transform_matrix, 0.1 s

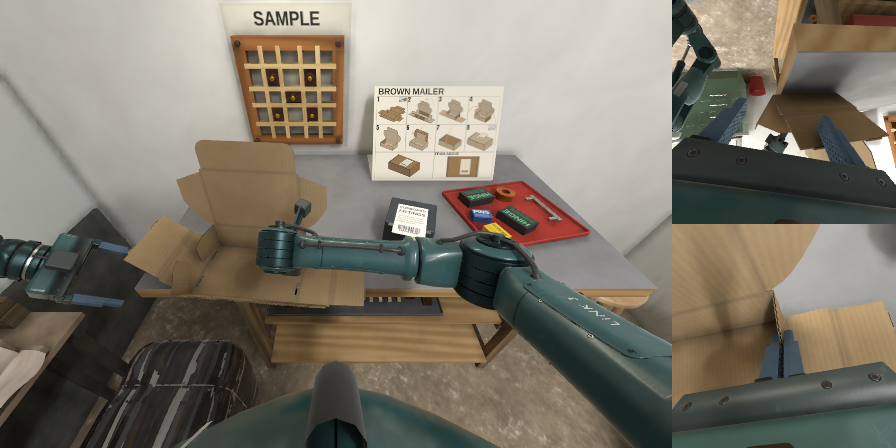R 514 78 898, 64 -5 -76, -8 -100 0, 3. L 434 425 914, 19 -77 -60, 96 1 29, 90. Base. Head 0 42. Camera 112 0 1351, 74 0 -67, 0 -100 0
right matrix: 0.761 -0.079 0.644 0.514 -0.061 -0.997 -0.050 0.078 0.646 -0.001 -0.763 0.898; gripper: 0.003
left matrix: 0.220 0.957 0.187 0.434 0.633 0.005 -0.774 0.425 -0.742 0.289 -0.605 0.914; gripper: 0.090
base: 0.000 0.000 0.000
head: -0.001 0.735

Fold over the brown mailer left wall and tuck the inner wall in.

right matrix: 0.780 -0.080 0.621 0.514 -0.062 -0.997 -0.051 0.078 0.623 0.001 -0.782 0.892
left matrix: 0.220 0.958 0.186 0.434 0.633 0.006 -0.774 0.426 -0.742 0.288 -0.605 0.914
